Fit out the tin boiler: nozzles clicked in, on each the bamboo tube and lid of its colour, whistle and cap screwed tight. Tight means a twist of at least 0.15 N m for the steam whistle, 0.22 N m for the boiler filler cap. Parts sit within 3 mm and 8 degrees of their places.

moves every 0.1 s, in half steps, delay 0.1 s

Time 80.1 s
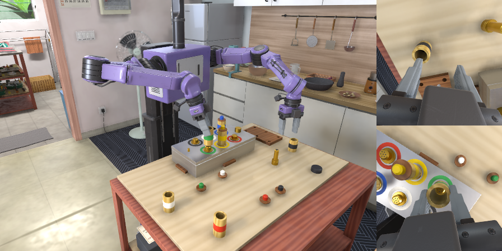C525 R519610483537593493483499402036e417544478 L614626512500600497403500475058e593553593

L529528506504494499500
hold
R499500502
hold
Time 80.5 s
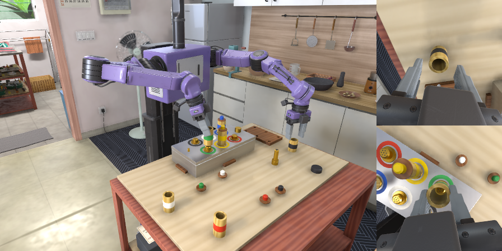C525 R519611484537593493483499401036e417544478 L621632514500600500404500471058e592558590

hold
hold
R500508500 L498516499
R498518499502500499500 L498532501
R498530499 L498544501
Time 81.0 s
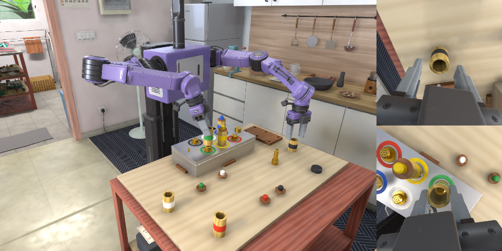C525 R519611484537593493483500401036e417544478 L621632514501600500404500471058e591559590

R498534499 L500544500
R500532500 L500532500
R500524500 L500520500
R500516500
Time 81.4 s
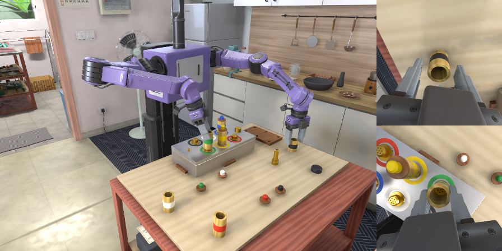C525 R519616484537593494483501401036e417545478 L621639514500600500404500471058e591562589

hold
hold
L500502500500500500460
R500504500 L500502500500500500460
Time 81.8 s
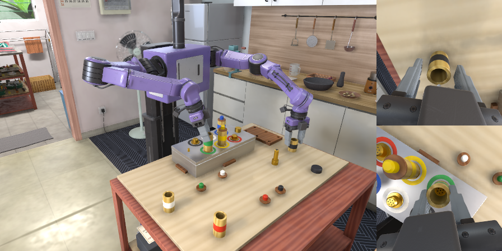C525 R519617484538592494483501401036e418545478 L621640514501600500404500471058e590563589

L500500500500500500460
L500500500500500500490
L500500500500500500490
L500500500500500500490
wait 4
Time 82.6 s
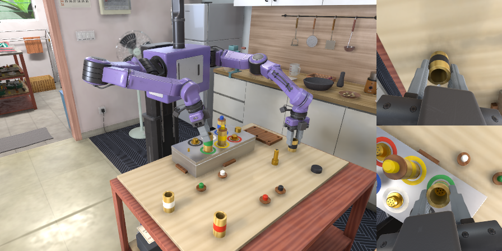C525 R519617484537593494483501401036e418545478 L621640514501600500404500471036e591562589

R500502500500500500522 L498490499
R500500500 L492478498
R500488500 L472460496502504501500
R498472499 L450446494502508501500
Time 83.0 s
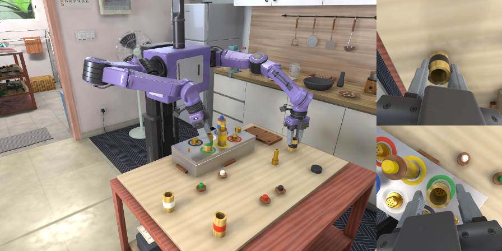C525 R519617484537593494483501401058e418545478 L620638514501600500404501471036e591562589

R500448494500506500500 L419432492500514500500e512448518
R500428479500512500500 L395424490500520500500e508442517
R503420445500522500500 L377422487499524502500e502440515
R503426407500530500500 L369422487499526502500e495442505
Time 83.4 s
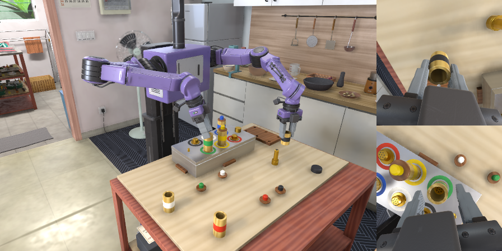C525 R519610482537593493480501402058e416544478 L608628512501600500402501478036e592554592

R503450374500536500500 L363424485501526502500e486444498
R504478356499538502500 L361426485502526501500e478446488
R505502346499540502500 L360428482502526501500e472448482
R506520344500540500500 L360428482500526500500e467452476
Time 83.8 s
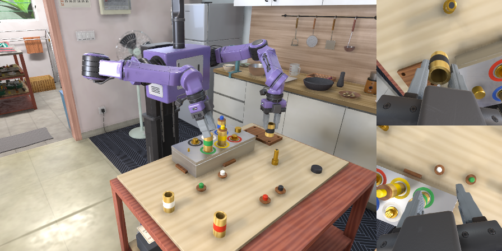C525 R520602463535593487462501407058e417542479 L588617510501600500400501492036e591545592

R506532344498540499500 L359430484500526500500
R503542345498540499500 L359432484499526502500
R503548345498540499500 L359434486500526500500
R503552347498540499500 L357438485500526500500e448464463
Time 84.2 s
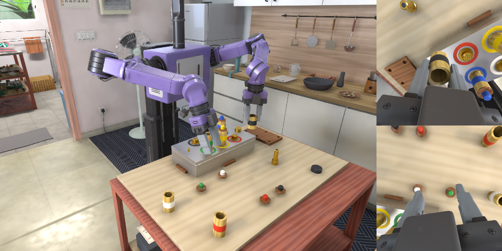C525 R521607440531593480444501417058e424538477 L566606507501600499400501506036e585537589

R505554348498540499500e584510475 L355442485502526501500e443470459
R504556350498538499500 L353446484501526502500e437476456
R504558352498538501500 L351456482499526502500e430480454
R504562356498538501500 L349466483500526500500e424484452
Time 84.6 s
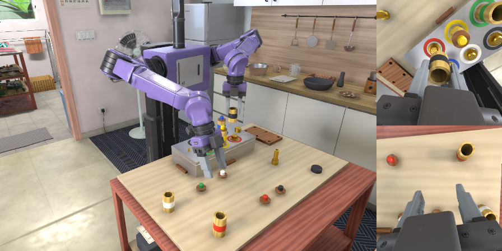C525 R521615416526593474427501431058e437539473 L544597505501600500402501519036e577532582

R505560371496540499500 L347484483500526500500e419496449
R503558391496538499500 L351504484500526500500
R501550421496534499500 L365540486499526502500
R501540451498528499500 L383572488499526502500
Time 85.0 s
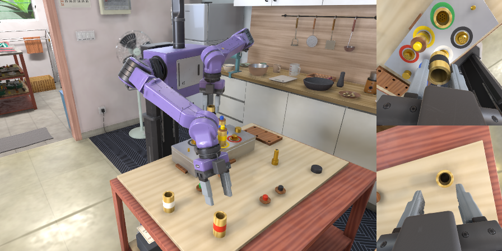C525 R522624396520593469415501447058e453546470 L520594502501600500406501533036e564530575

R501526475 L415594491499526502500e457554459
L445598495498526499500e476558468
L471582498498522501500
L487560501498518499500
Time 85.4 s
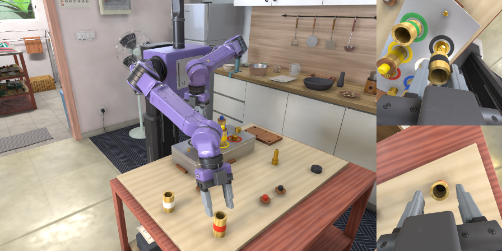C525 R522628392517593467410500456058e460550470 L507608500501600500411501546036e556537568

L496536501
R500500500 L498518501500506500500
hold
hold
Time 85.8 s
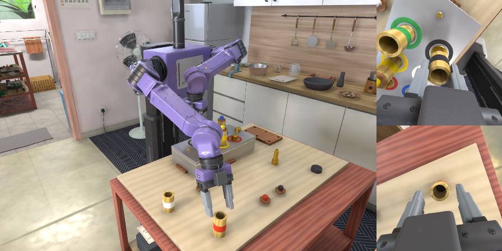C525 R522628392517593467410500456058e460551470 L506614500500600499414501551036e555542566

hold
hold
R502518501 L502510499
R502538501 L502520499
R502552501 L502530499
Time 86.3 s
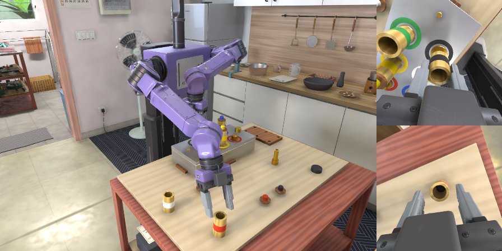C525 R522629392517593467410500456058e460551470 L506614500500600500414501551036e555542566

R502550501 L502534501
R502536501 L502530501
R499522502 L499524502
L500516500
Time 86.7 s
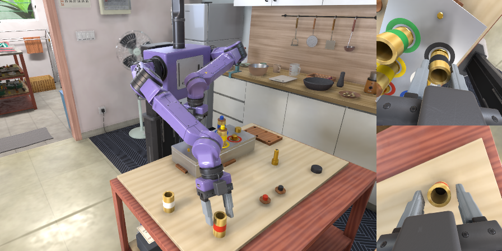C525 R522636392517593467410500456058e463555470 L506619500500600500414500551036e555544565

hold
hold
R500502500500502500460
R501502498500502500460
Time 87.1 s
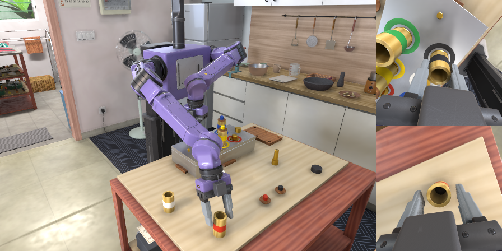C525 R522637392517593467410500456058e463555470 L506620500500600500414500551036e555545565

R501500498500500500460
R501500498500500500490
R500500500500500500490
R500500500500500500490
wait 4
R501490504 L502502501500500500522
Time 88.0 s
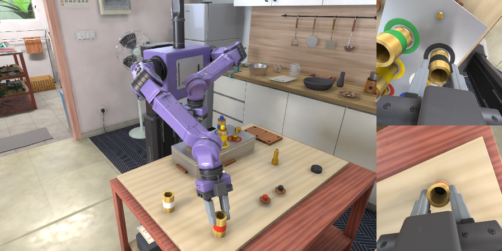C525 R522637392517593466410500456037e463555470 L506620500500600500414500551036e555545565

R503476513 L502500501
R510460540500496500500 L500490500
R519448574500490500500e455432504 L502474501
R528446609500482500500e444424507 L513452504498494501500e517478513
